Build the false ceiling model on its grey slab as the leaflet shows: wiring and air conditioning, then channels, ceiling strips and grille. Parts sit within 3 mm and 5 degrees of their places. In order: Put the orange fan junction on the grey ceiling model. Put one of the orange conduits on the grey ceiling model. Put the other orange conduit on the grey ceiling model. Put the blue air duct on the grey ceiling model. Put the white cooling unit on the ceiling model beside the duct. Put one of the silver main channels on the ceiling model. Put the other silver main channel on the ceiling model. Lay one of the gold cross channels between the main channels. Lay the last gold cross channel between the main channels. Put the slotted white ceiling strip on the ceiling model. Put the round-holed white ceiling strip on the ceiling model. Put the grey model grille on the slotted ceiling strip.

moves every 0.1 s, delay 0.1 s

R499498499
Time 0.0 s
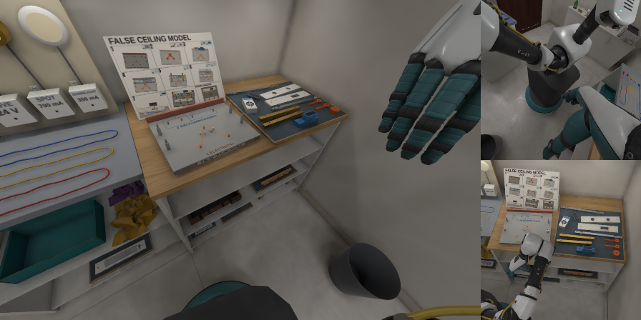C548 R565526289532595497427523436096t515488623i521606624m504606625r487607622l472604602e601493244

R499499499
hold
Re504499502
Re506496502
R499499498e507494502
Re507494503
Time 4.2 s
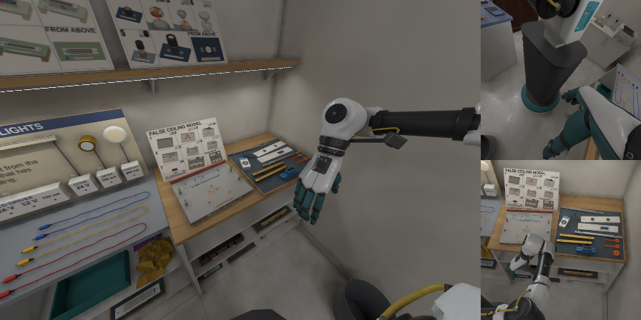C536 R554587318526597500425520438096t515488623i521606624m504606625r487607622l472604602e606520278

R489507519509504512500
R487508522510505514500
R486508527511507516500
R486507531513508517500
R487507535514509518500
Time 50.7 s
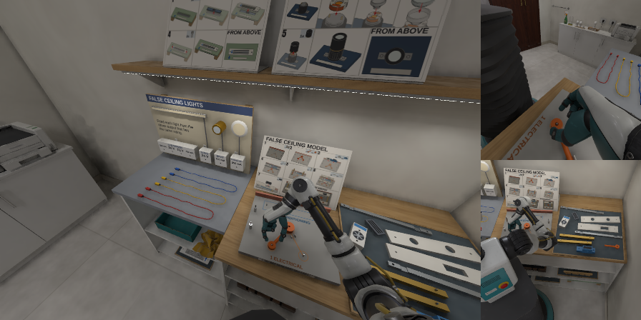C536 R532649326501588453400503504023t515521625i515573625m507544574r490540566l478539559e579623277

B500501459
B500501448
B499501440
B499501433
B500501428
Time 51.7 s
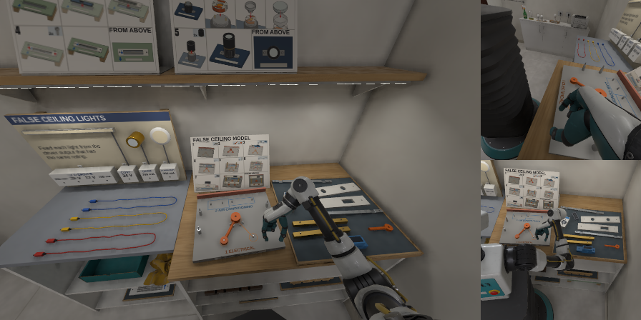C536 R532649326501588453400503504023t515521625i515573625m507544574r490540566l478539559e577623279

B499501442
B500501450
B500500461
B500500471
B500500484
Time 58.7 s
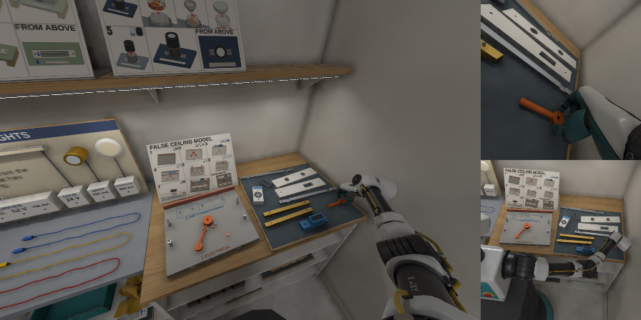C536 R630662382508600502479500598013t515528624i515566625m507544568r491540561l479539555e596599287

R499493498
R498484498t502515496m500500497r499501498l500501498
R493473497500502499500
R484465496500505499500
R471467493500509500500m500501499r500501499l500501499
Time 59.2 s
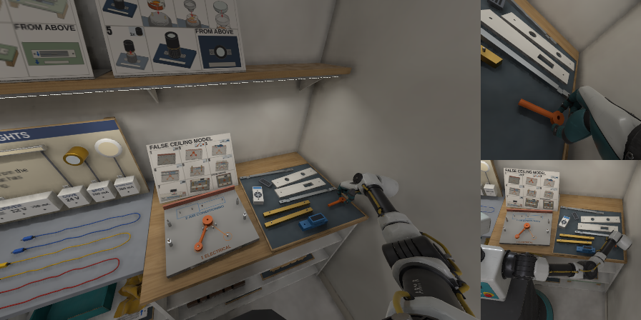C536 R628656381509600501481500598013t515528624i515567625m507544564r490541557l479541552e601598281

R457477492500513501500
R447488490500516501500
R442493490500518500500r500502499
R442494491500519500500
R445493492501518501500
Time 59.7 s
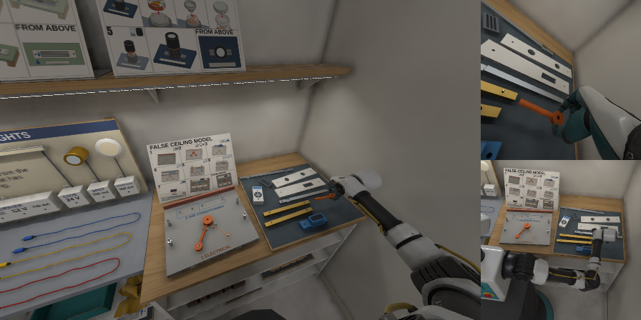C536 R609648378509600499502500600013t515528624i515567625m507545563r490542556l478542551e605600273

R451493492501516501500
R463495493500512500500
R475496496499508500500
R487497498
hold
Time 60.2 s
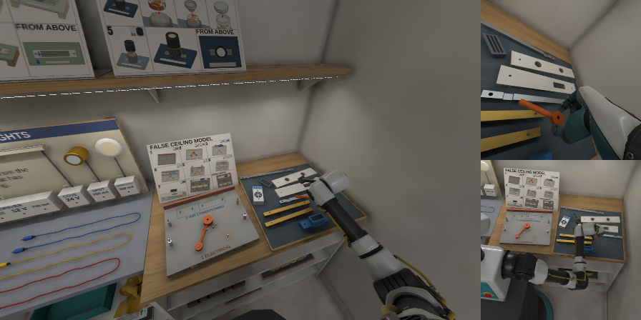C536 R587646375508600498527500596013t515528624i515567625m507545563r490543556l478542551e590616274

hold
hold
hold
hold
R500499500
hold
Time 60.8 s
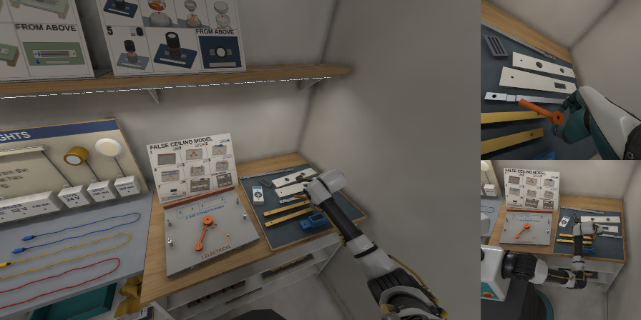C536 R587646374508600498527500596013t515528624i515567625m507545563r490543556l478542551e590616274

hold
hold
B500501500
B498507500
B496518500
B493529500
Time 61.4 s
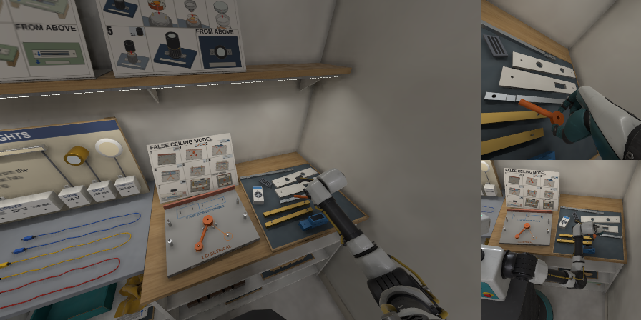C536 R586646374508600497527500596013t515528624i515567625m507545563r490543556l478542551e587616273

B491539500
B489548500
B488553500
B487557500
B486558500
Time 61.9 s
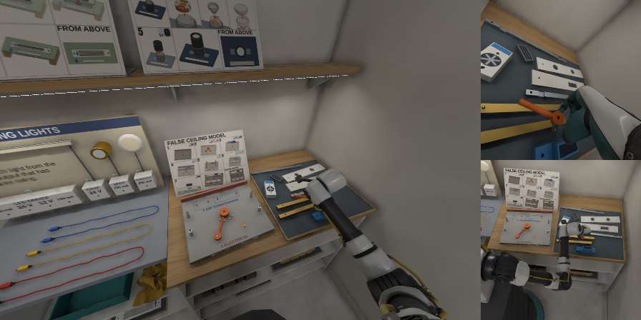C536 R586646374508600498527500596013t515528624i515567625m507545563r490543556l478542551e587616273

B486557500
B488553501
B489548501
B490541500
B493531500
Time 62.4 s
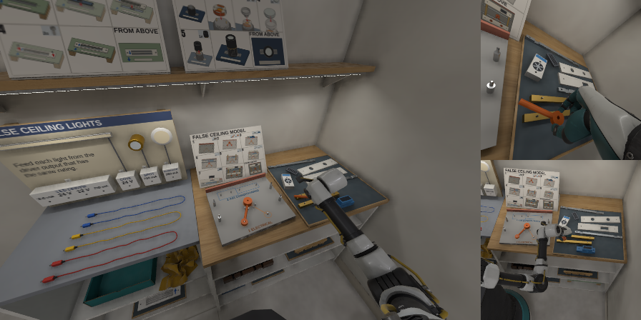C536 R587646375508600498527500596013t515528624i515567625m507545563r490543556l478542551e591616275

B495521500
B498510500
hold
R500500501
hold
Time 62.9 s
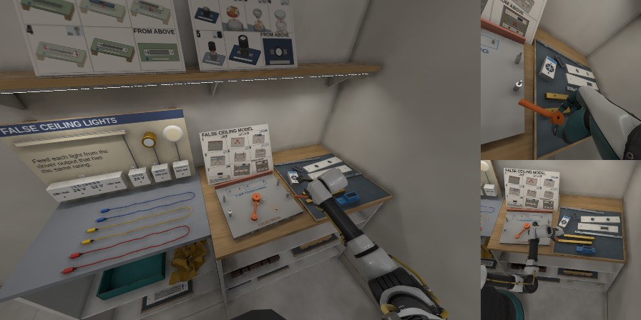C536 R588646375508600498527500596013t515528624i515567625m507545563r490543556l478542551e591616275

hold
hold
hold
Rt503515497
hold
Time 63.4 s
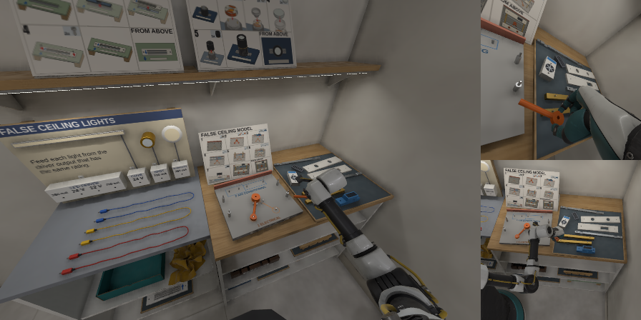C536 R587646375508600498527500596013t515528624i515567625m507545563r490543556l478542551e590616274

hold
hold
R491498498500503500500
R481499496500506500500
R468501495500509500500
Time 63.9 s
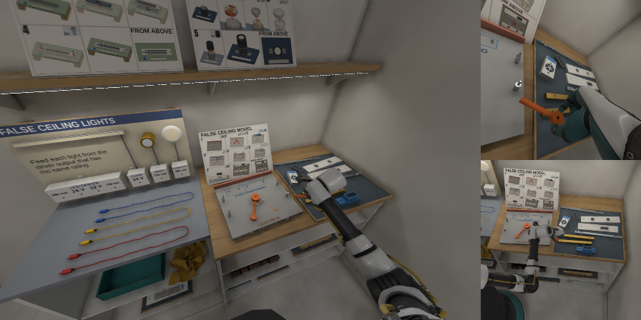C536 R585646374508600497529500596013t516528625i515567625m507545563r490543556l478542551e586619275

R458501493500512500500
R450501492500515500500
R446502491500517499500
R444503491500518499500t500514496
R444503490500518499500
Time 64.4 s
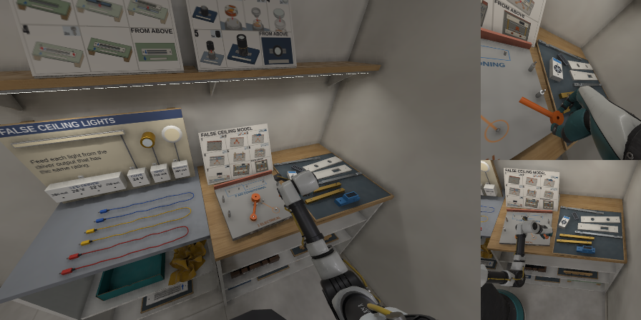C536 R566647371507600496548500587013t516528625i515567625m507545563r490543556l478542551e562629278

R450505491500516500500
R459509493500513500500
R476513495500508500500
R490515497
R498510498
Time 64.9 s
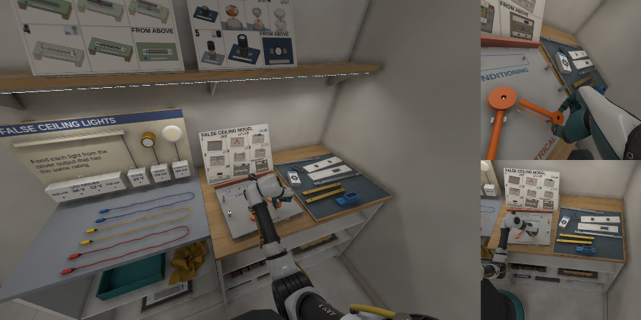C536 R544652368506600495569500573013t515528625i515567625m507545563r490543556l478542551e534632277

R500504499
hold
hold
hold
R500499499502500501500
R500500499503500502500
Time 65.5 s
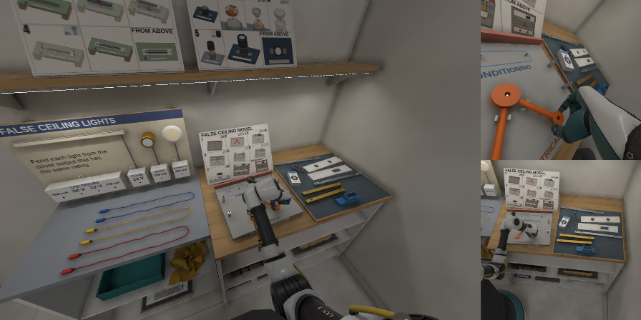C536 R544655368506600495569500573013t515528625i515567625m507545563r490543556l478542551e534633277

R500503499502500502500
R500505499501500502500
R500509499
R500511499
R499507499
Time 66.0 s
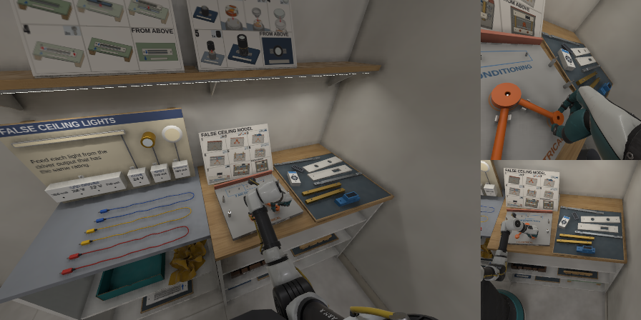C536 R544658368503600497569500573013t515528625i515567625m507545563r490543556l478542551e535634275

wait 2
Rt502511497i502489497
R499499499t501504499i501496499
Rt500499500i500501500
R499497499t500497500i500503500
R499490499t500495500i500505500
R501480499t500493500i500507500m500499505r500498504l500499501
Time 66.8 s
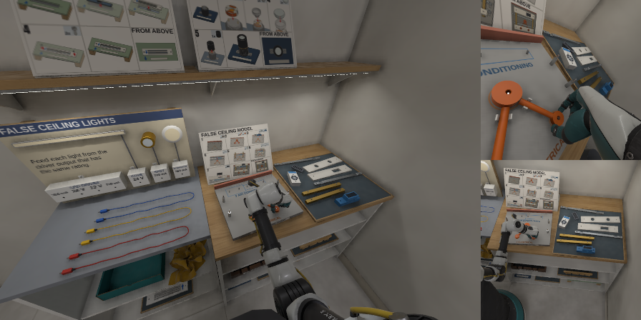C536 R544659368503600497569500573016t515526625i515568625m507545563r490543556l478542551e536634275

R509468500502501501500t500495500i500504500m500499506r500499504l501498505
R519462501503503502500t500498500m499500506r500498507l500499504
R535470504505505505500i500499500m499500506l500499503
R549483507506507506500m499499505r500500503l500500502
R558492507507508507500m500499504r500500502
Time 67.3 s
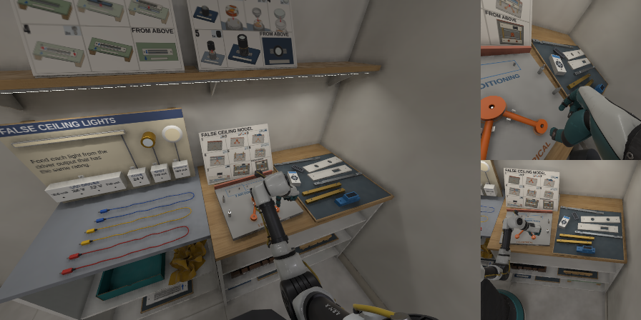C536 R551647369500600501571499570024t515520625i515574625m506544570r490541562l478540555e543632279

R559494507508509507500m500500502r500500502l500500502
R558494507509509507500
R557494507509509507500r500500502l500500502
R558495506510509506500
R558495506510509506500
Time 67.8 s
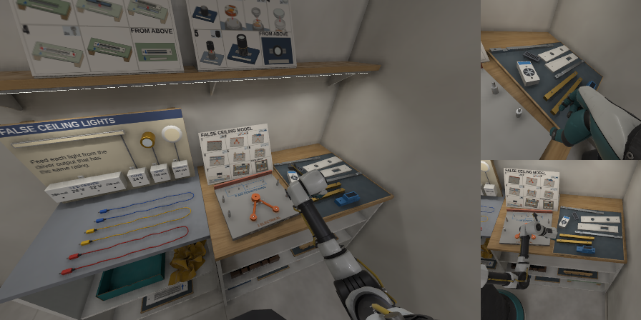C536 R579644374489598515581500559023t515520625i515573625m506544574r490541565l478540558e577624276

R558495507510509506500
R558495507510509505500l501499501
R558495507510509505500
R557495507510509505500
R557495507510509504500
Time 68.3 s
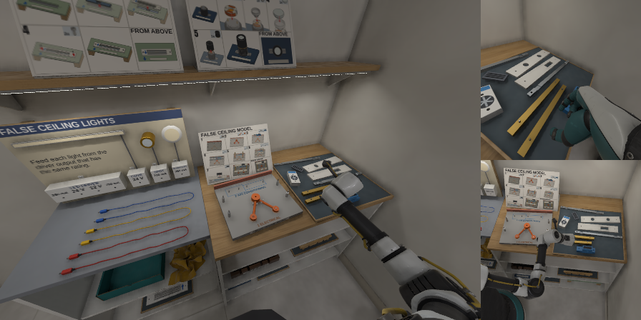C536 R611643379482592535590500544023t515520625i515573625m506544574r490541566l479539560e606601269

R557496507510509504500
R554496507510508503500
R547497505509507503500
R531504503506505501500
R515510501503503500500
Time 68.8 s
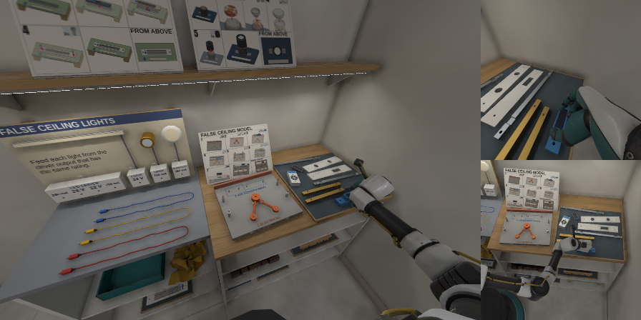C536 R637641383482584552595501532023t515520625i515573625m506544574r490541566l479539560e609595269

R503510500
R499504499
hold
hold
hold
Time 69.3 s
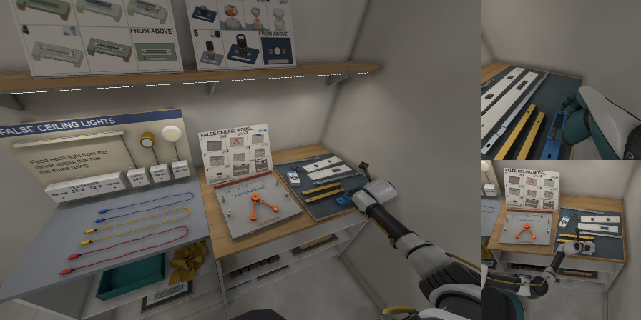C536 R640645384483583553595500530023t515520625i515573625m506544574r490541566l479539560e607598270

hold
hold
hold
R498497499
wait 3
R500501499t500495500i499506500
R500504499t500483500i499517500
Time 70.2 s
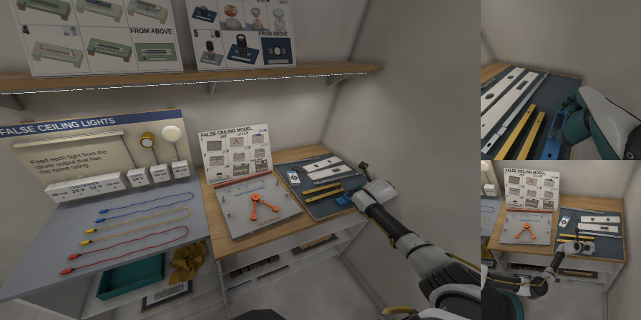C536 R639645384483583553595500530024t515520625i515573625m506544574r490541566l479539560e607598270

R499507498t500482500i500518500
R499508498
R499511499
R499513499
R499514499
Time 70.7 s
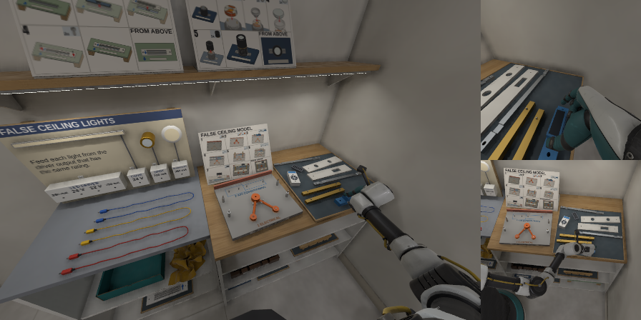C536 R640651384483583553595500530052t515501625i515592626m506544574r490541566l479539560e604603271

R499513499
R499508499
hold
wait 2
Rt500504500i500496500
hold
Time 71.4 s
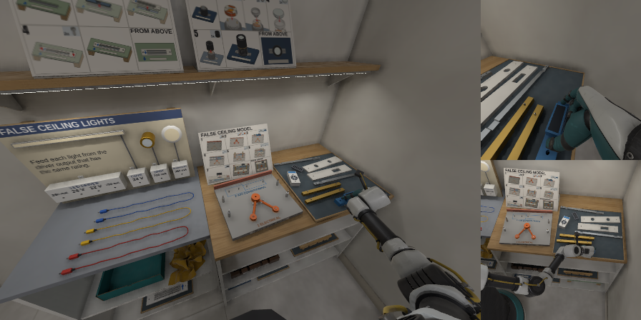C536 R640655384483583553595500530052t515501625i515592626m506544574r490541566l479539560e601605272

Ri499496500
Rt500503500i499496500
Rt500503500i500496500
Rt500503500i500496500
Rt500503500i500501500
Rt500502500i500498500
Rt501507500i501492500m500500498r500500498l500501498
Rt501512499i502485499m500500497r500500497l501500497
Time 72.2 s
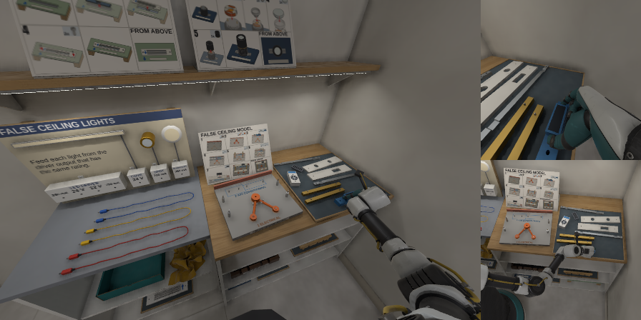C536 R640655383483583553595500530042t515507625i515585625m506544574r490541566l479539559e601606272

Rt501513499i501485499m500500497
Rt501515499i501485499m500500497r500500497l501500497
Rt501516499i501485499m500500497r500500497
Rm500500497l500500498
Rm500500497r500500497l500500498
R499497499
R499489499m500500497r499500497l500501498
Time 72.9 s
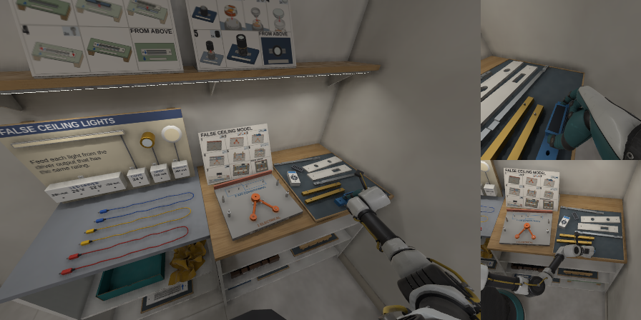C536 R640655383483583553595500530041t515508624i515584625m506544567r491540560l479539554e601606272

R497479499500499500500
R490466501m500500497r500501498l500501498
R480460503
R464467507
R451479510500499500500m500501499r499501499l500501499
